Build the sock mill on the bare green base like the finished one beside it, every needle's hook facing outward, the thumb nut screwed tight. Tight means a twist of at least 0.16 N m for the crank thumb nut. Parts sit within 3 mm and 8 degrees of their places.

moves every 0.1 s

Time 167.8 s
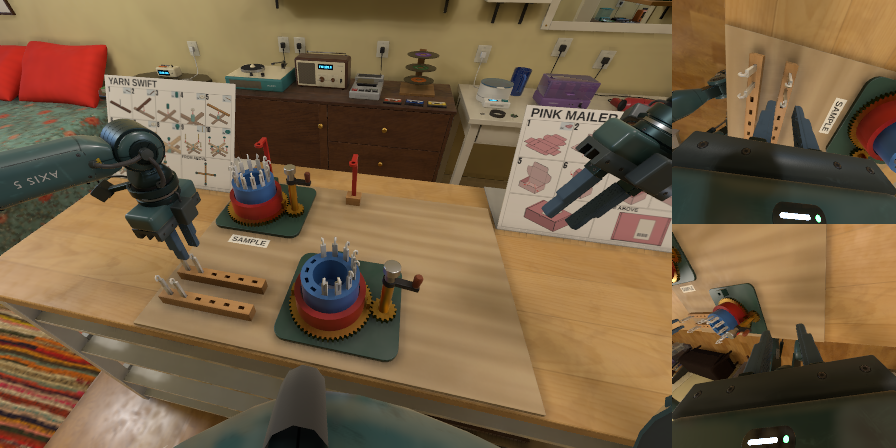C543 R581570326461592502591539486034e631536258 L428603341500600500520500598024e384542280 E494543

L499507500
L499514500500501500500
L499519500
L500519499
L500515499
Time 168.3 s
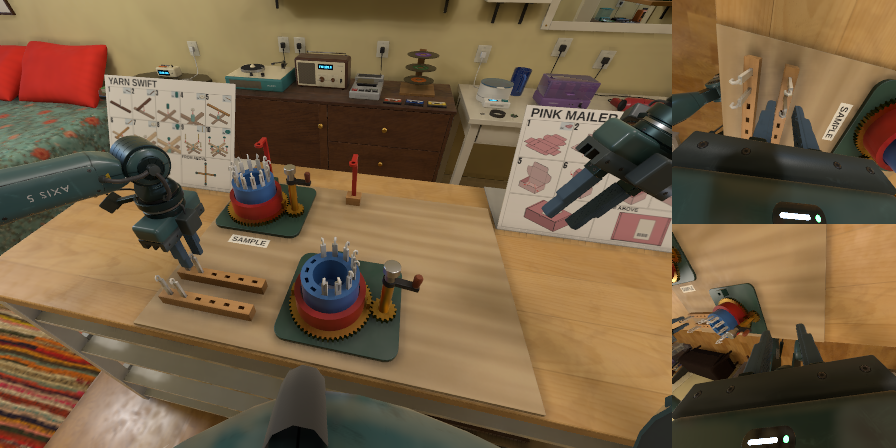C543 R581570326461592502591539486034e631536258 L428611341500600500522500598024e384545280 E494543

L500509500
hold
hold
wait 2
L500500500500500500476
hold
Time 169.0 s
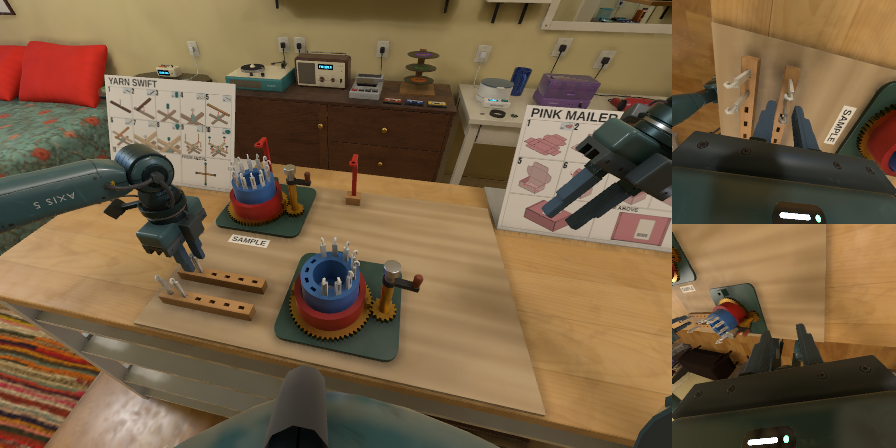C543 R581570326461592502591539486034e631536258 L428613341500600500522500598020e384546280 E494543

hold
hold
hold
L500500499
L500495499
L500487499
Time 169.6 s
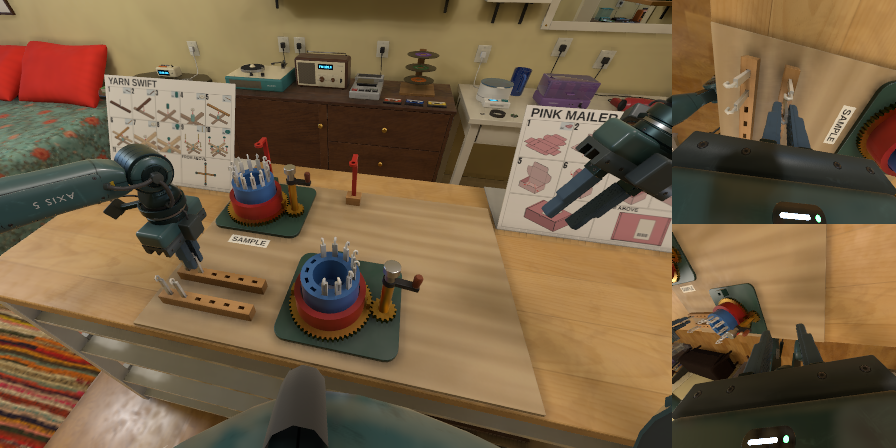C543 R581570326461592502591539486034e631536258 L428612341500600500522500598009e384546280 E494543

L500472499
L501457500500501500500
L508449497500504500500e501478501
L520450493500507500500e504476503
L534459487500510500500
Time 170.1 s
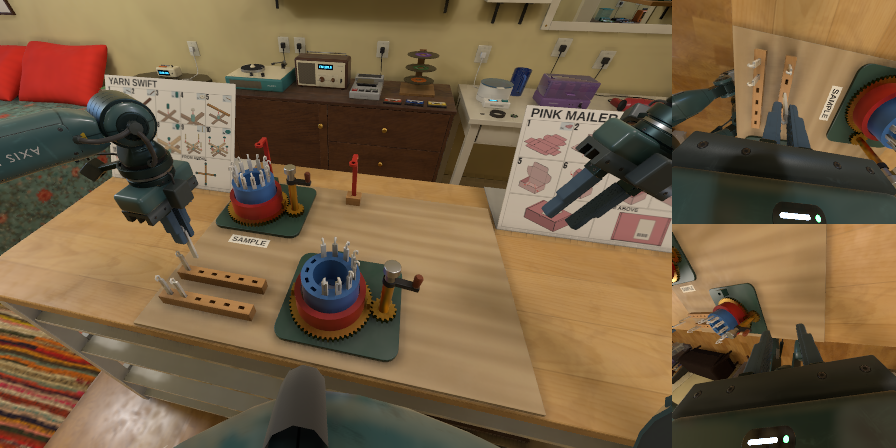C543 R581569326461592502591539486034e631536258 L432591339500600501527499596009e384536280 E494543

L545472483500511500500
L552482481501513500500
L555489480501514499500
L556491479500514499500
L556493479500514499500
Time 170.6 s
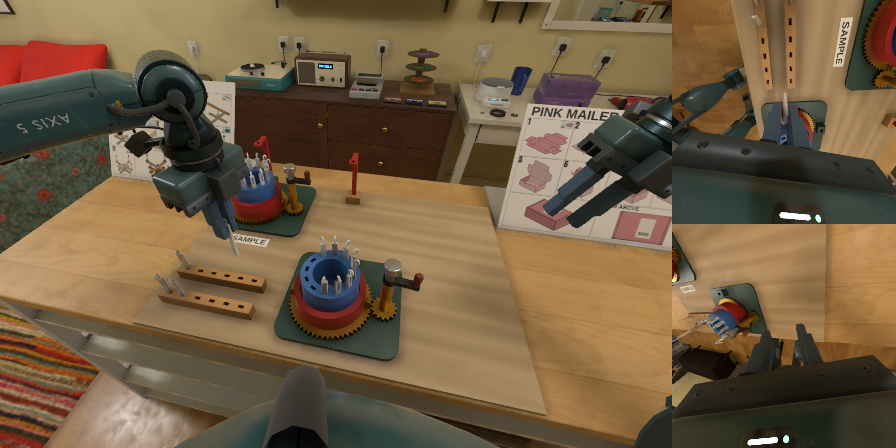C543 R581569326461592502591539486034e631535258 L459580329501600501549498587009e394531289 E494543

L554494480501513499500
L552496481501511499500
L547500482500509499500
L541504485500508499500e529497514
L530508489500505499500
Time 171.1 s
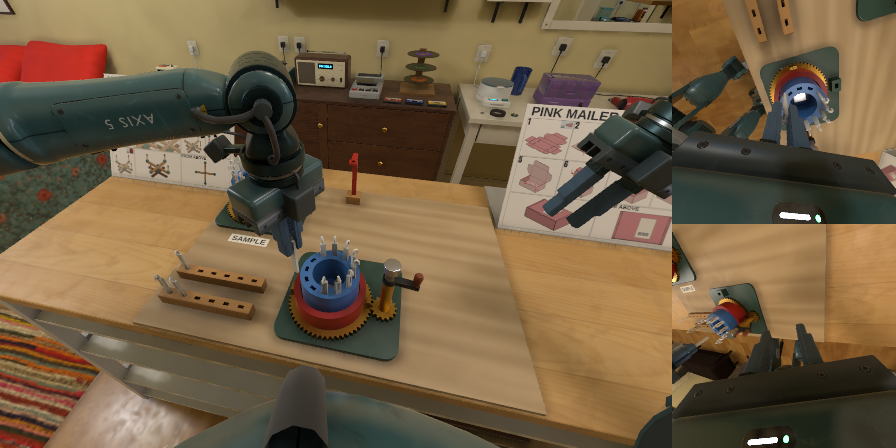C543 R581569326461592502591539486034e631535258 L485580319502600502565497576009e411529298 E494543

L517511494500502500500
L507511497500501500500
hold
hold
hold
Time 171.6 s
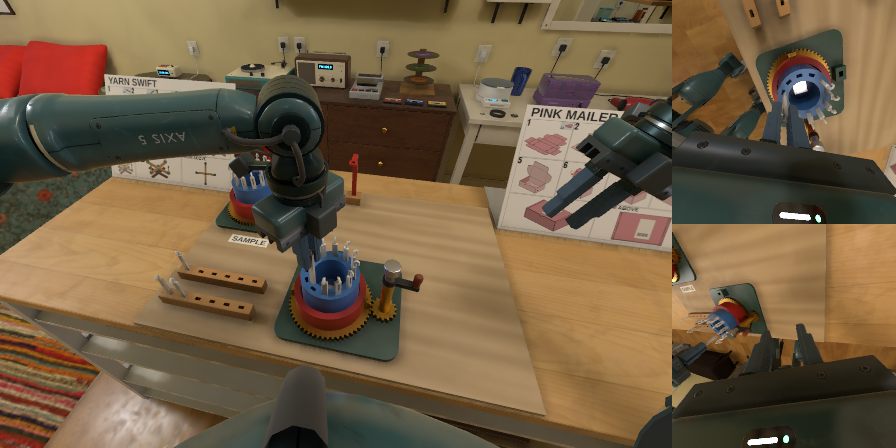C543 R581569326461592502591539486034e631536258 L489583318502600502566497575009e415531300 E494543

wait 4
L500505499
L500510498
L499511499
L499510500
L500511500
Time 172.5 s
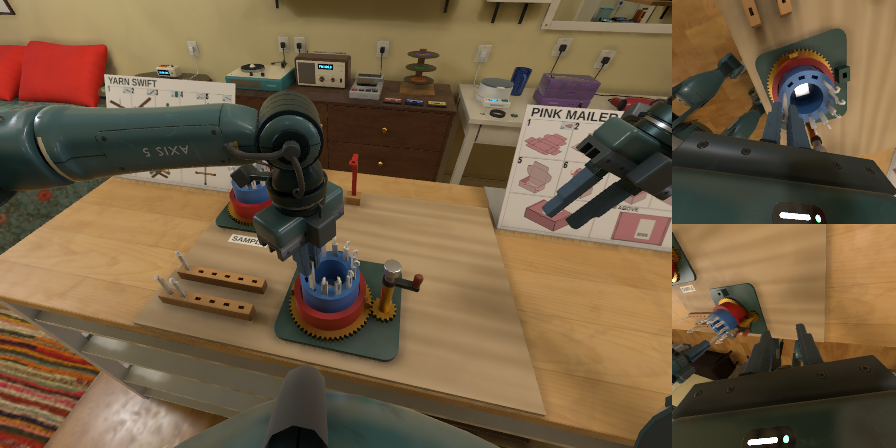C543 R581569326461592502591539486034e631536258 L489587317502600502566497575009e414533300 E494543

L500514500
L500519500
L500523500
L500524500
L500521500
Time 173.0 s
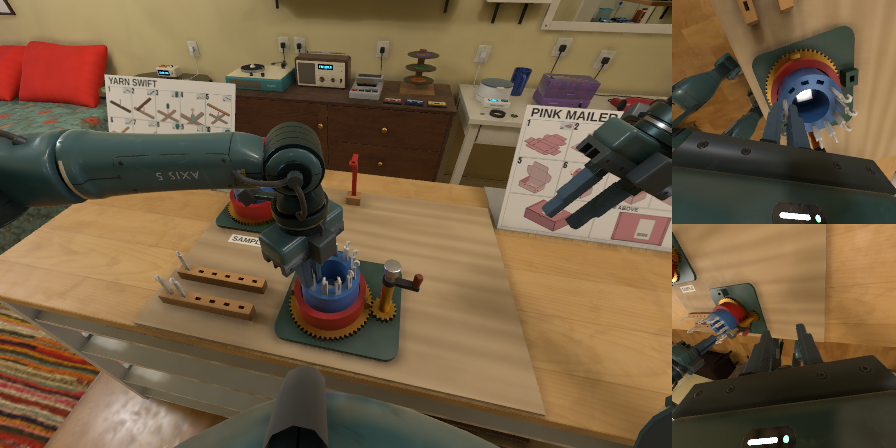C543 R581569326461592502591539486034e631536258 L489596317502600502566497575009e414537301 E494543

L500512500
L500504500
hold
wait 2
L500503500500500500515
hold
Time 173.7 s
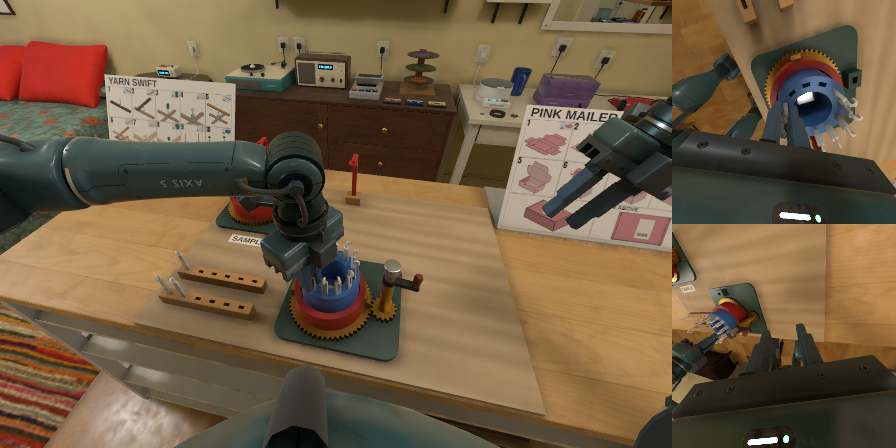C543 R581569326461592502591539486034e631536258 L489597317502600503566497575010e414538301 E494543

hold
hold
hold
hold
L500495500
L500486500
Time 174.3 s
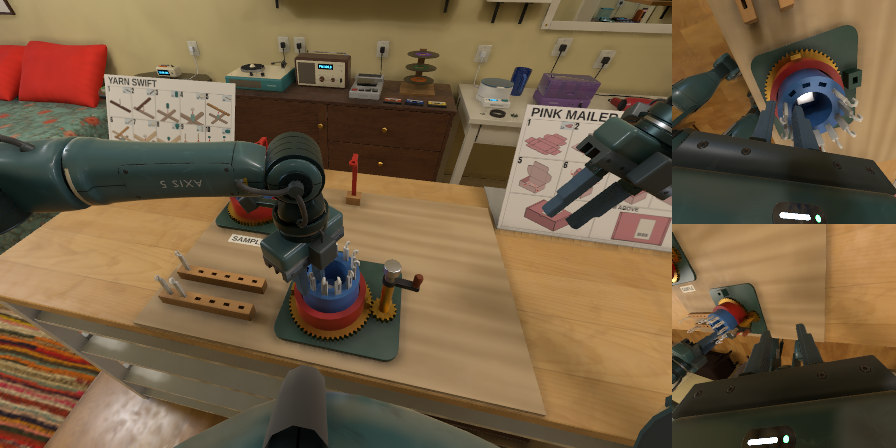C543 R581569326461592502591539486034e631536258 L489597317502600502566497575024e414538301 E494543

L500470500
L500454500500499500500
L495443501500498500500
L486442502499495500500
L472451504499493500500
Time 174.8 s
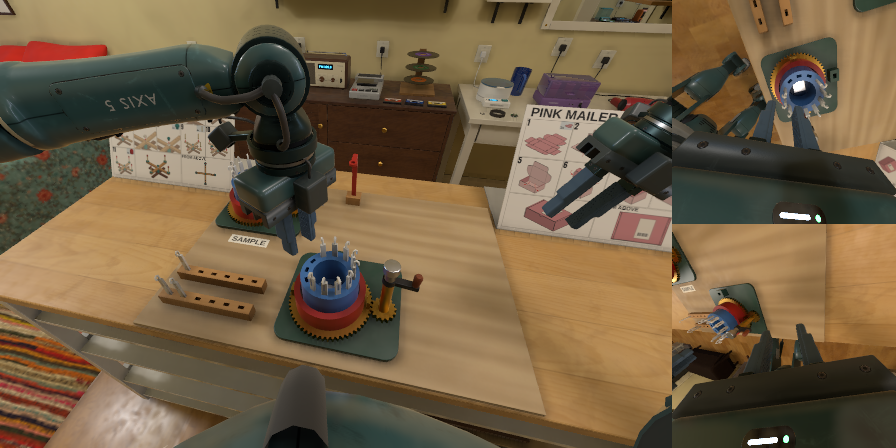C543 R581569326461592502591539486034e631536258 L485571318503600502562497578024e412527298 E494543

L456466507499491501500e468484481
L444484508500491501500e459494476
L439498508500490501500e456504473
L438508509499489501500e459510472
L438511509499489501500
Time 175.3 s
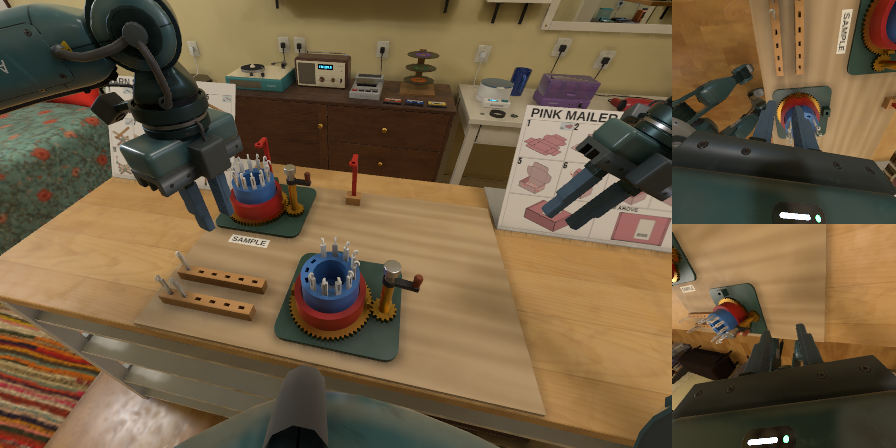C543 R581570326461592502591539486034e631536258 L455567322501600502547498588024e392525286 E494543

L440515508499489501500
L442521508499489501500
L449531507499489501500
L457542506500489501500
L470552504500490500500
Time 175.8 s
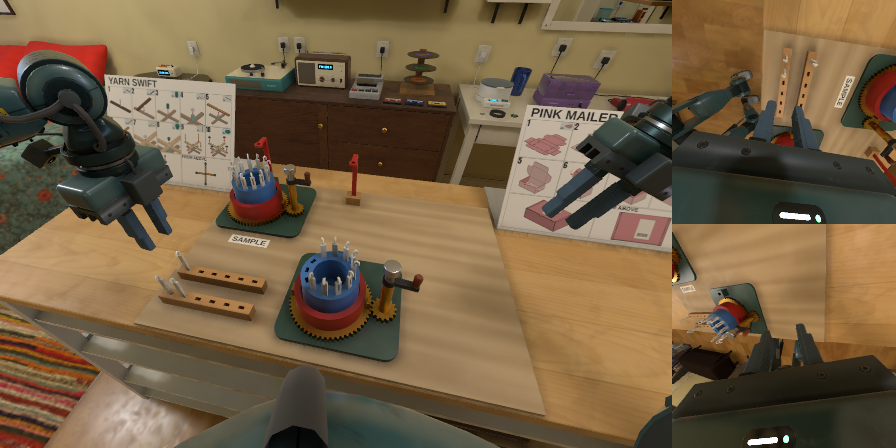C543 R581569326461592502591539486034e631536258 L428583326500600501529499596024e378534272 E494543

L482558503500492500500e492520490
L491559501500494501500e497518497
L497555500500495501500e501518501
L500544500e501515501
L501529500
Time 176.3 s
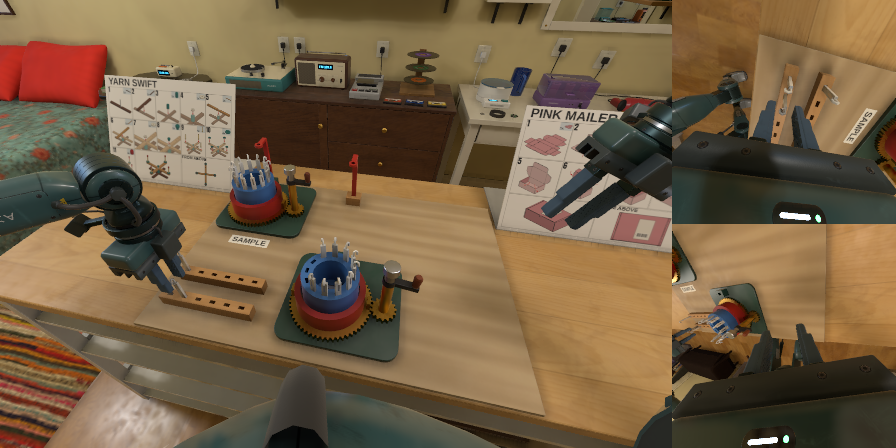C543 R581570326461592502591539486034e631536258 L425611326500600500520500598024e376545270 E494543

L501516500
L500507500
hold
hold
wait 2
L500500500500500500476
